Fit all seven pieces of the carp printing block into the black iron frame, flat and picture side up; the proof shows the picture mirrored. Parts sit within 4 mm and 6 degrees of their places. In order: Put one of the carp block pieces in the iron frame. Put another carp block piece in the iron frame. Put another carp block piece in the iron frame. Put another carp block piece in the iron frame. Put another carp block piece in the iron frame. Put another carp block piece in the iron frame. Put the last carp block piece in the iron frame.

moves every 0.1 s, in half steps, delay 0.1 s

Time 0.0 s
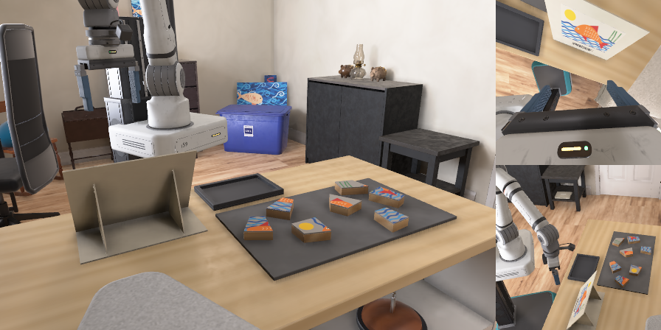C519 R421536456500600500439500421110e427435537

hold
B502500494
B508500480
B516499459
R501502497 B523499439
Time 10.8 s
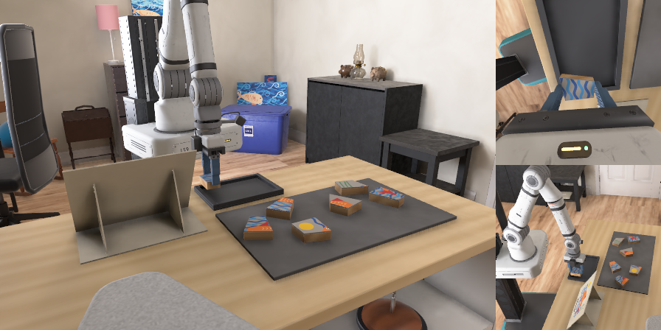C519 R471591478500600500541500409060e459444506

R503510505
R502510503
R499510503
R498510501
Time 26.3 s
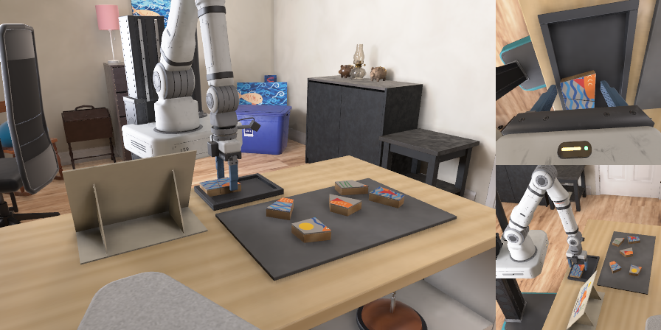C519 R481596484500600500542500409086e468448504

R516444481500512500500
R534442462500524500500
R552458442500536500500
R564478427500546500500
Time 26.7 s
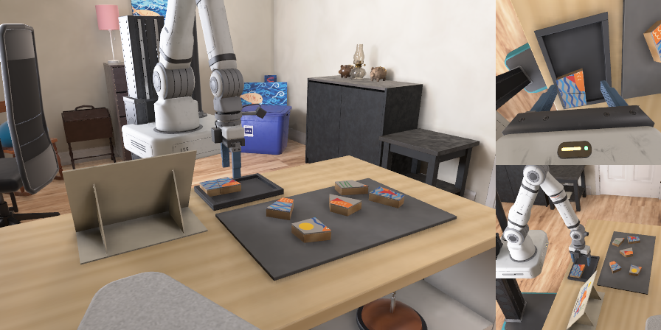C519 R487584477500600500527500404086e464443512

R572494418500550500500
R576498416500552500500
R576500416500554500500
R574500417500554500500
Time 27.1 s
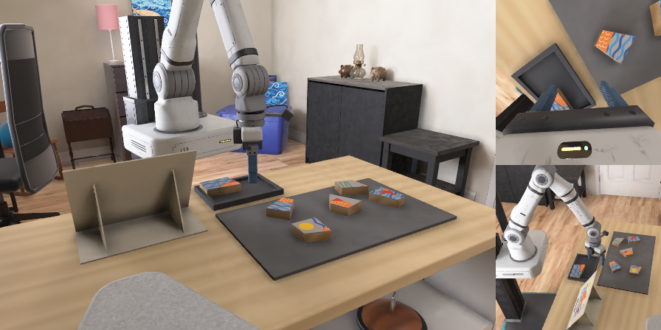C519 R500583462500600500496500400086e469447506

R569504423499548498500
R558510436499540498500
R542520452499530498500
R527522469500520500500
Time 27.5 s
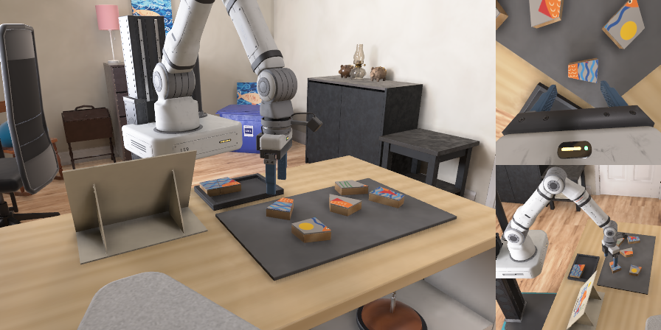C519 R513585448500600500464500407086e477456498

R513514486
hold
R500500500499500498500
hold
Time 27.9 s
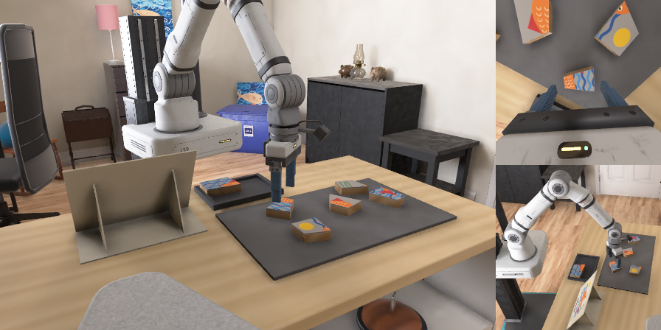C519 R516587445500600500458500409086e480460495

hold
R497518499
R496534498
R498540497
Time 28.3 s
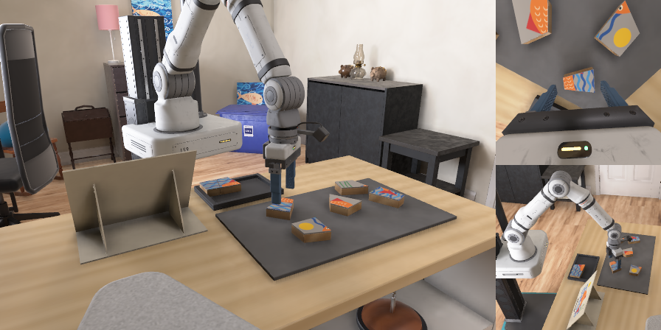C519 R516591444500600500458500409086e481462493

R499532498
R500520500
R501512502
R500506500
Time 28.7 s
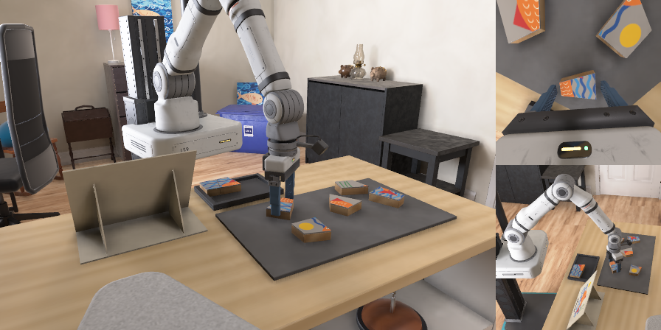C519 R516596444500600500458500409086e482465491

hold
hold
hold
R501498502500502500481
hold
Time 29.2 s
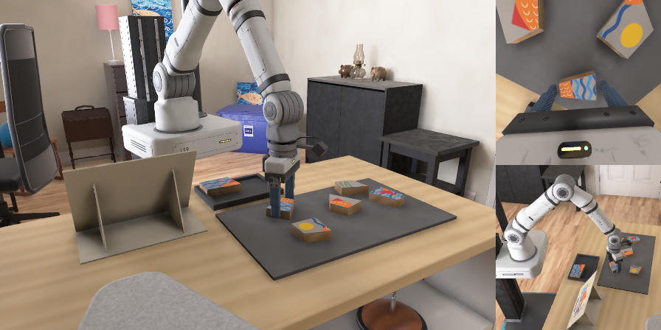C519 R515596444500600500458500409086e482465491

R500500500500500500500
hold
hold
R500500500500500500496
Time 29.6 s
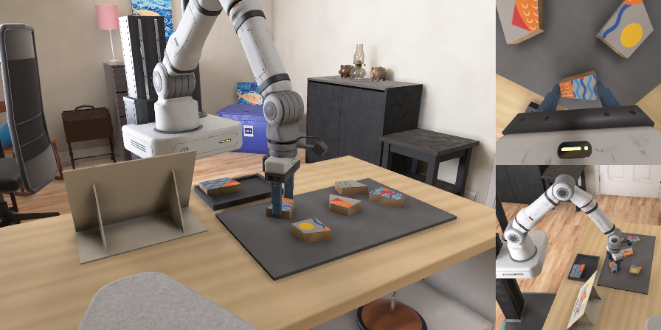C519 R516596444500600500458500409069e482465491

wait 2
R500494500
R500472500
R499448503500502500500
R495446511500514500500
R489460520500528500500
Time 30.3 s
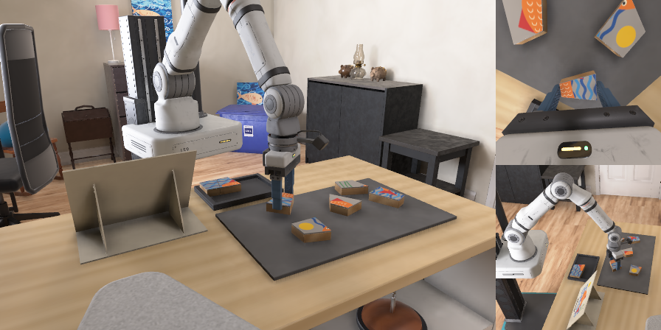C519 R516591444500600500457500410069e481462493

R483478531500546500500
R477486540500560500500
R474494547500568500500
R474498550502572499500
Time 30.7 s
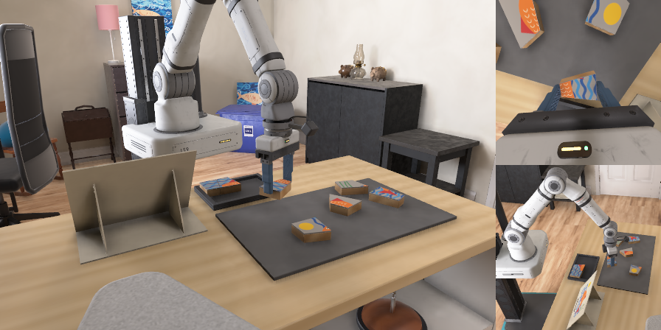C519 R512585451500600499428500431069e476454500

R474500550502574499500
R474498550500574500500
R472498551501574502500
R473500553503574501500
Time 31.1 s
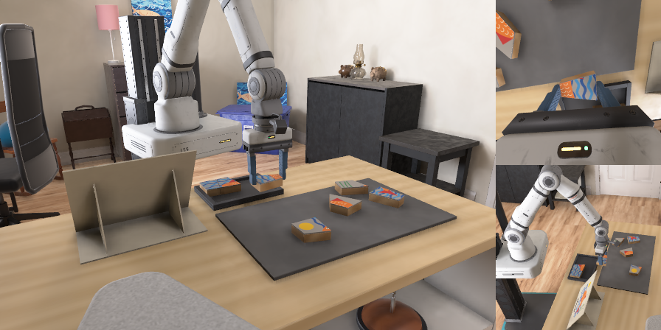C519 R507585460500600499405500470069e474451504

R474500550502576499500
R474500550500576500500
R472498551500574500500
R472500551500574500500
